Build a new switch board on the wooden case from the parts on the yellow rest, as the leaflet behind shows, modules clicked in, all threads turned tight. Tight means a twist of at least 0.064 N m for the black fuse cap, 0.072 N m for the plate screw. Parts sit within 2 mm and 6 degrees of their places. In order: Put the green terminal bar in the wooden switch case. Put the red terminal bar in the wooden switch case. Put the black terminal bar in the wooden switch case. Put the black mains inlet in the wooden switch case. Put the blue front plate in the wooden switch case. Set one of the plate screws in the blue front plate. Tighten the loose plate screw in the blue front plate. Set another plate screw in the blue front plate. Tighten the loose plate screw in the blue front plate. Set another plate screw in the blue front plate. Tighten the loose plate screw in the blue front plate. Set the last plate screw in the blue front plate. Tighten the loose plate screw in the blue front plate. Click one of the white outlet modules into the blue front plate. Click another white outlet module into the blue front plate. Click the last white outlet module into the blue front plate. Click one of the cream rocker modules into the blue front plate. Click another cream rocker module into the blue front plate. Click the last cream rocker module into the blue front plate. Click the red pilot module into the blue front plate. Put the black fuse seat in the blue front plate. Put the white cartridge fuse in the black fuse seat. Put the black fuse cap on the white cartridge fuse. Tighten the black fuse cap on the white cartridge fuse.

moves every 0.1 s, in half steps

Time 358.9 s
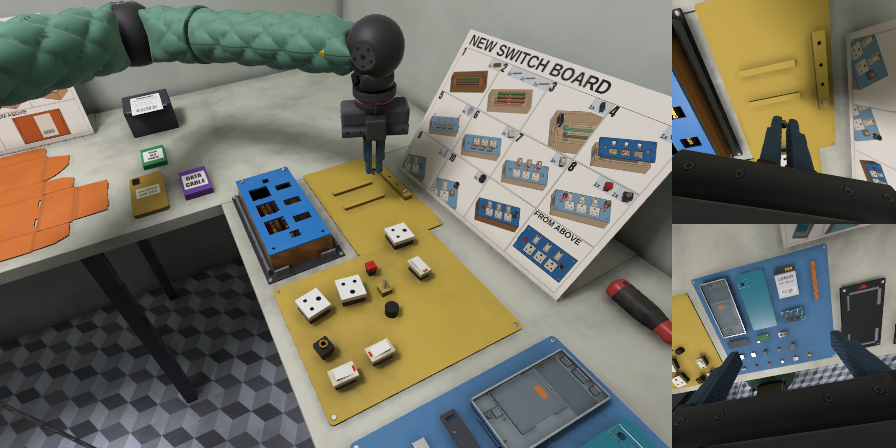C542 R563566259500600500542500409110e528527138 L513602399500600501600500501007e396549448

L454498461498404499500e489514501
L456498462499404502500e492516499
L457498460499402502500e491512501
L457498460500402500500
L454498461500402500500
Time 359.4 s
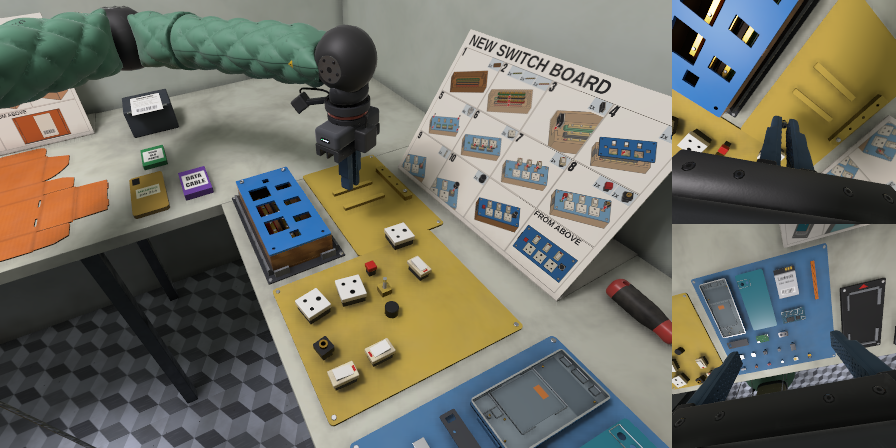C542 R563567259500600500542500409110e528527138 L501602387500600500557500582007e391551449

L456498462500404500500
L454498461500402500500
L455498459500402500500
L457496460498404499500e494510500
L457498460498404499500e496508499
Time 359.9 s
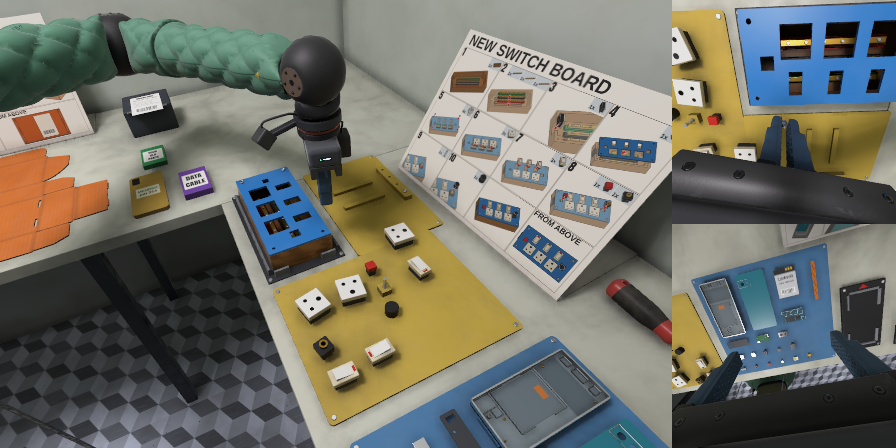C542 R563567259500600500542500409110e528527138 L491602378500600500483500599007e387554449

L454498461500402500500e496510499
L454498461500400500500e496512499
L456498462500402500500
L456498462499404502500
L455500459497404501500
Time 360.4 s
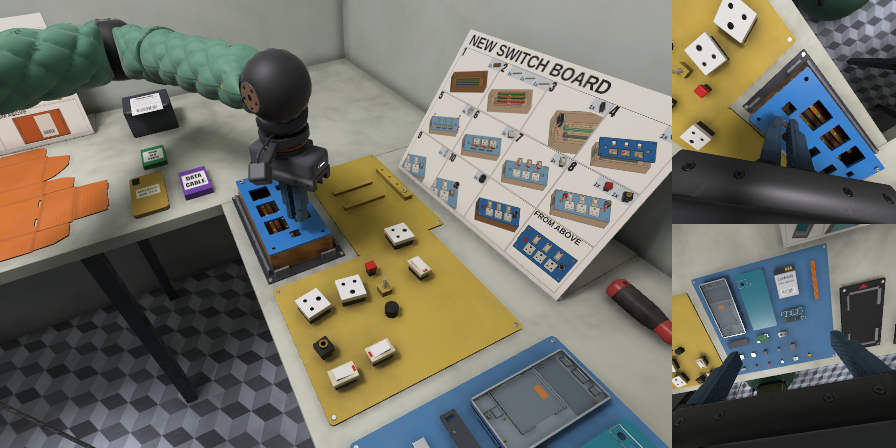C542 R563566259500600500542500409110e528528138 L478602367500600500409500542007e384557449

L457502460498404499500
L456504462500404500500
L459508465500414500500e501516496
L471516475500438500500e504512495
L484524486500466500500
